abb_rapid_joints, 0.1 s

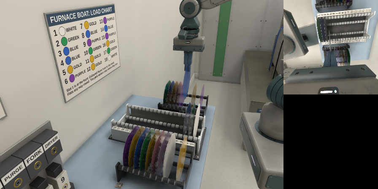R joints -27 -3 -35 115 -2 68 92, 415 -59 292, 0 0 -100, 99 -17 0, 0. Torso joints 532. Base. Camera 404 749 572, 22 -87 -44, -97 -22 -5
MoveAbsJ [-26.7,-3.1,-34.9,114.9,-1.8,67.5,92.0], vmax, fine, tool0;
g_MoveTo 0.0;
Set_torso [532.2];
Set_base [0.0,0.0,0.0];

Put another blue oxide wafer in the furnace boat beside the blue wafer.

MoveAbsJ [-29.2,-0.7,-31.2,118.7,0.0,61.8,97.6], vmax, fine, tool0;
Set_base [0.1,0.0,0.0];
